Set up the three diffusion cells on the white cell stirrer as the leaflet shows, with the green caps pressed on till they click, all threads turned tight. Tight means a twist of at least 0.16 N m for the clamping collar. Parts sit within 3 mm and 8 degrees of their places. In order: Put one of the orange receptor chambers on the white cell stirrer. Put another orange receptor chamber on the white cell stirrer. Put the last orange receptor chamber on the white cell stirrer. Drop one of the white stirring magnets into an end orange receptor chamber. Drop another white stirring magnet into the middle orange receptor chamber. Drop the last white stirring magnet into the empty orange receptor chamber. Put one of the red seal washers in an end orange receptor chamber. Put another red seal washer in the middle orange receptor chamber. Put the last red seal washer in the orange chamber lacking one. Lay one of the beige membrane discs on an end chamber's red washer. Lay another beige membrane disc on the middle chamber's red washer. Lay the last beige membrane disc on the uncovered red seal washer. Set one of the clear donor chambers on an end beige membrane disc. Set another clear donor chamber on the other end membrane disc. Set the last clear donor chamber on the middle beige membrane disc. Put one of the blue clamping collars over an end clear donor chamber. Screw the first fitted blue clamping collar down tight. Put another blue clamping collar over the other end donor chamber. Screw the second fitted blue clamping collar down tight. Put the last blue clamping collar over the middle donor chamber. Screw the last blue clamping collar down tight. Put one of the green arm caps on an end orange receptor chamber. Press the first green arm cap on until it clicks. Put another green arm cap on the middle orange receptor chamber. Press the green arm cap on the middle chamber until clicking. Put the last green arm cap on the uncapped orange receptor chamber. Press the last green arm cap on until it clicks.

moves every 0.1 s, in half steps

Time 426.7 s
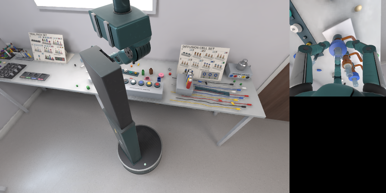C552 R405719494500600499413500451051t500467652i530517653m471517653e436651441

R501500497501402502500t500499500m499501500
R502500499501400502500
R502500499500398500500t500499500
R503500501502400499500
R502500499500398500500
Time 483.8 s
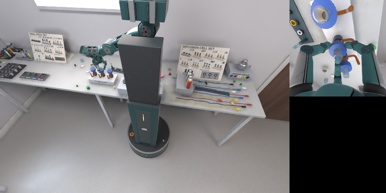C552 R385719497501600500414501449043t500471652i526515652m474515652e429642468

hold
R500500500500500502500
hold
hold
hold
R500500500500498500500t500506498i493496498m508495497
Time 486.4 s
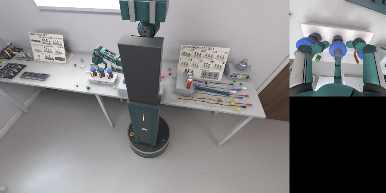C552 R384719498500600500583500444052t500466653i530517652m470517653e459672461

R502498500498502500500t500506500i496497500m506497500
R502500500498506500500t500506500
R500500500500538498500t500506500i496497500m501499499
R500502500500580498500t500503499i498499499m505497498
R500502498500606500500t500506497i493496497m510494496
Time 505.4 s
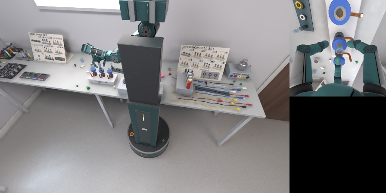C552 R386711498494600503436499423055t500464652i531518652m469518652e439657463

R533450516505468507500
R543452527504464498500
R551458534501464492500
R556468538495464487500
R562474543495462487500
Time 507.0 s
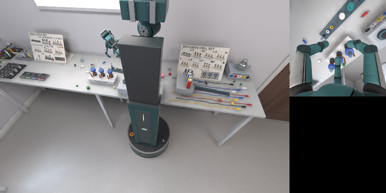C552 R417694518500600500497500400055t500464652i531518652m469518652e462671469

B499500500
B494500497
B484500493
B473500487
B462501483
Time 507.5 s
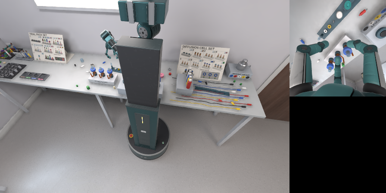C552 R417694513500600499495499400055t500464652i531518652m469518652e462671464

B453501478
B445501475
B439501473
B434502470
R500500500 B430502468
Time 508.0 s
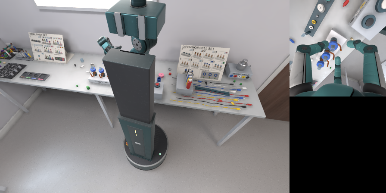C552 R419694490500600500485500401055t500464652i531518652m469518652e458671439

B429502468
B429502469
B432502469
B436502472
B442502474
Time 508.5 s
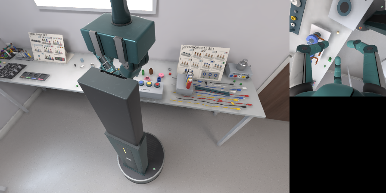C552 R417693463500600500474500403055t500464652i531518652m469518652e451671408

B449501478
B458501482
R501502504 B467501486
B478501489
B489500496
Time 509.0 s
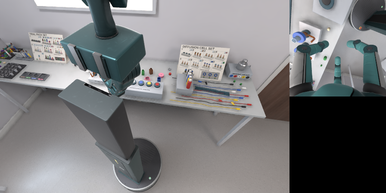C552 R415693450500600500469500405055t500464652i531518652m469518652e445671391

B497500496
B501500489
B502500476
B502500464
R502498498 B502500453
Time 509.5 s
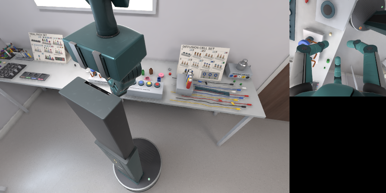C552 R423694454500600500462500408055t500464652i531518652m469518652e448671392

B503500444
B503500436
B504500430
R503500501 B504500424
R502500499 B505500420
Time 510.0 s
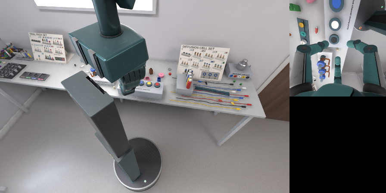C552 R454694462500600500441500420055t500464652i531518652m469518652e462671395

B504500417
R502500499 B504500416
R502500499 B504500415
B505500418
B505500422
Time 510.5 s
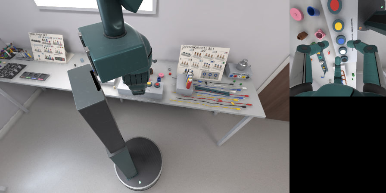C552 R492694461500600500420500441055t500464652i531518652m469518652e480671395

B504500428
B503500435
B503500443
B503500453
R497500500 B502500463
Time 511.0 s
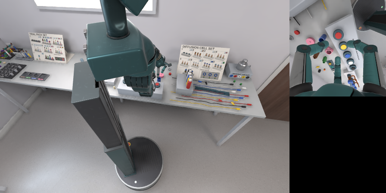C552 R517694453500600500409500459055t500464652i531518652m469518652e493672391

B501500474
B501500485
R496498502 B502500496
B507500502
B515500504
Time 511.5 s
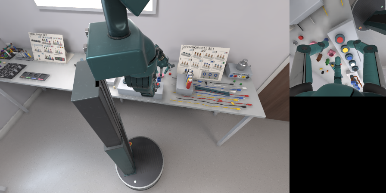C552 R522693452500600500408500462055t500464652i531518652m469518652e496671391

R503502499 B525500505
B533501506
B541501507
B547501507
B554500507
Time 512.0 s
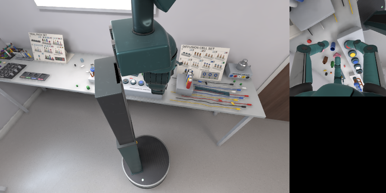C552 R538694458500600500409500459055t500464652i531518652m469518652e512671395

B560501510
B565501513
B569501514
B572501513
B574501515
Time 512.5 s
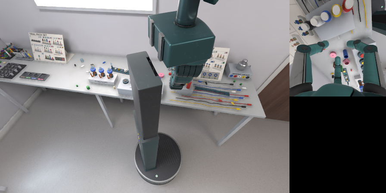C552 R567694470500600500411500455055t500464652i531518652m469518652e543671405

B574501515
B573501514
B573501514
B570501514
B567501513
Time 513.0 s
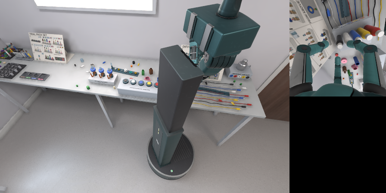C552 R597694484500600500413500450055t500464652i531518652m469518652e576671418

B562501512
B556501511
B550501510
B543501508
B536500506
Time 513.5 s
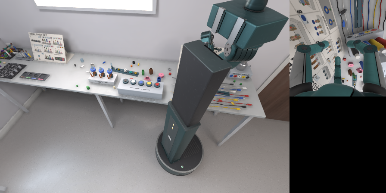C552 R617694495500600500415500447055t500464652i531518652m469518652e600671429

B528500504
B520500503
B510500503
hold
hold
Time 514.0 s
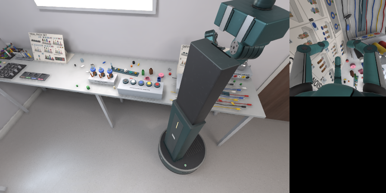C552 R623694498500600500416499446055t500464652i531518652m469518652e608671432

R521506491500502500500t500502500i498499500m502499500 B500500500
R553516487500506500500t500508500i493496500m507496500
R582526483500510500500t500511500i490494500m509495500
R596528482500510500500t500505499i493496498m507496498
R600532477500512500500t500501500i499500500m501499500
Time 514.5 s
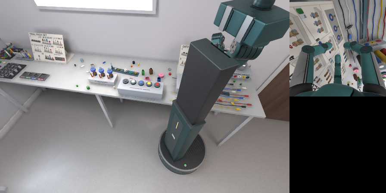C552 R640699494499600499412499452036t500473652i523513651m478513652e614673429

R602530476501512498500t500501500i500500501m500500501
R602530476501512498500t500508498i491495497m509495497
R604532476501510498500t500501500i499499500m501499500
R607534476501510498500t500502500i497498499m504498499
R607534476501510498500t500508497i491495496m510494496
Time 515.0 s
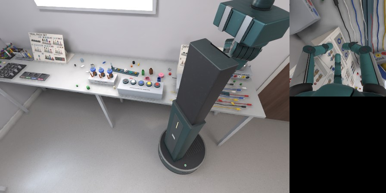C552 R667707487500600500408500461028t500477652i519511651m481511651e624674425

R604532476498510499500t500501500i499499500m501499500
R604532476498508499500t500497501i504502502m495503502
R603534477501506498500
R599540476501506498500
R585556480501502498500t500499501
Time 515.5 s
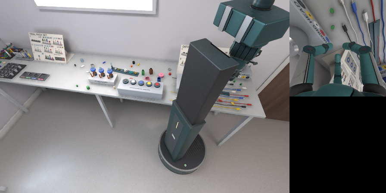C552 R693717481499600500406499467031t500476652i521512652m479512652e635671424

R567574486
R539580491500498497500
R518576497500498497500
R503562500
R500546500501498498500
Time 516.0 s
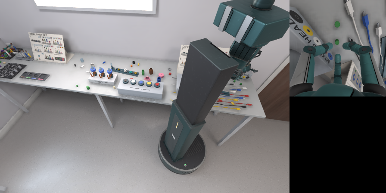C552 R701735479500600499406500466032t500476653i521512652m479512652e641668425

R498526499
R500510500
hold
hold
hold
hold
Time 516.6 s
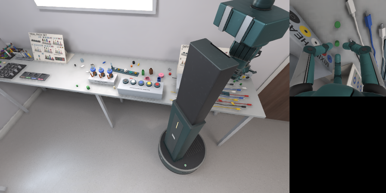C552 R701738480500600500406500465032t500476653i521512652m479512652e641668425

R502518501
R504538501
R504542501
R503534503
R500520500
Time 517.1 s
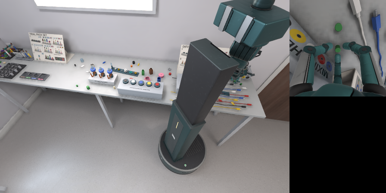C552 R701746480500600500406500465032t500476653i521512652m479512652e643666427

hold
hold
hold
Rt500503500i498499500m502499500
Rt500505500i497498500m504498500
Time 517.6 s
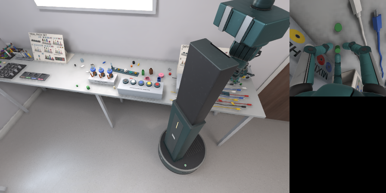C552 R701746480500600500406500465030t500477653i520512652m480512652e643666427

Rt500505500i496498500
Rt500505500i496498500m504498500
R500500500t500505500i496498500m504498500
Rt500505500i496498500m504498500
Rt500505500i496498500m504498500
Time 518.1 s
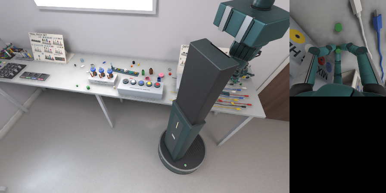C552 R701746480500600500406500465015t500486653i515508652m485508652e643666428

Rt500505500i496498500m504498500
Rt500501500i498499500m502499500
Rt500505497i493496496m507496496
Rt500511493i486492491m514492491
Rt500515491i481489488m519489488
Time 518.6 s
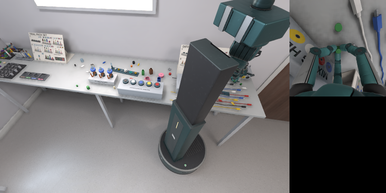C552 R701746480500600500406500465010t500488652i512507652m487507652e643666428

Ri482490489
Rt500513493
hold
hold
R500472500
R500440500
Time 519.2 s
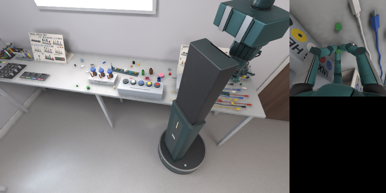C552 R701742480501600500406500465010t500489651i512507652m488507652e642666427

R500414500
R498402499500502500500
R500390500500508500500
R496388502499512502500
R481392507499512502500
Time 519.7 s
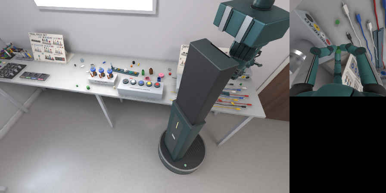C552 R701716480501600500404501470010t500489651i512507652m488507652e640668425

R459404515
R428434523
R404464529500496500500
R389488532499492502500
R388496533499490502500
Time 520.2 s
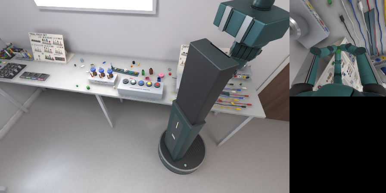C552 R682704486501600500405501470010t500489651i512507652m488507652e632670428

R391502533499490502500
R391502533500490500500
R389502532502488501500
R389500529500488503500
R389500526499488502500
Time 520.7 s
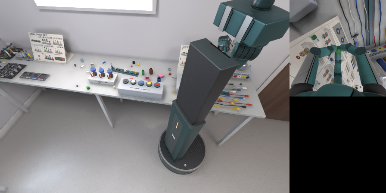C552 R650704495500600500409500460010t500489651i512507652m488507652e620673429

R387500525500486500500
R387500522500486500500
R387500519499486502500
R386500516500488503500
R386500514500488503500
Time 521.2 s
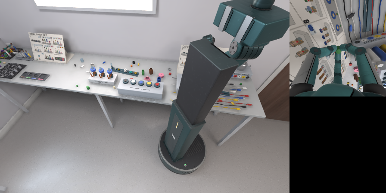C552 R621704500500600500414500449010t500489651i512507652m488507652e608673430

R386500508500486500500t500512494m519491488
R385498505500486500500
R385500502499486502500i482491489m519491489
R385500500500488503500i482491489m518491489
R386500498502488501500i482491489m518491489
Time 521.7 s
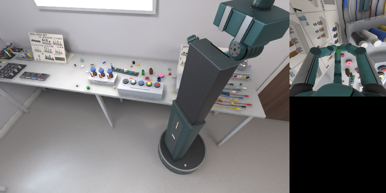C552 R591704501500600500421500439010t500489652i512507651m488507652e596671431

R386500495500488500500i482491489m518491489
R386498495499488502500i482491489m518491489
R386500495499488502500i482491489m518491489
R393502496502490501500i482491489m518491489
R406508496502492501500i482491489m518491489
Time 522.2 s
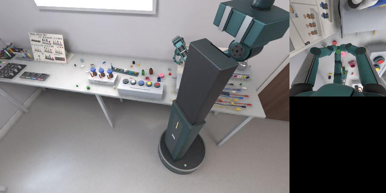C552 R562704500501600500427501432010t500489652i512507651m488507652e583667433

R429518497i482491489m518491489
R452524498499498502500i482491489m518491489
R476518498i482491489m518491489
Ri482491489m518491489
Ri482491489m518491489
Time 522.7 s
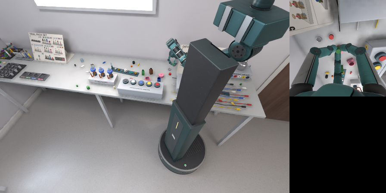C552 R553708500500600500428500431010t500489652i512507651m488507652e577664434

Ri482491489m518491489
Ri482491489m518491489
Ri482491489m518491489 B497500499
Ri482491489m518491489 B492500498
Ri482491489m518491489 B486500496
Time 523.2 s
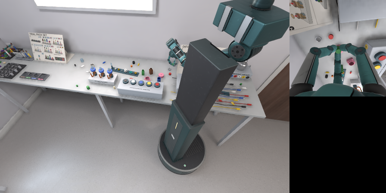C552 R553708499500600500428500431010t500489652i512507651m488507652e576664433

Ri482491489m518491489 B480500493
Ri482491489m518491489 B473500491
Ri482491489m518491489 B467500490
Ri482491489m518491489 B462500489
Ri482491489m518491489 B457501487
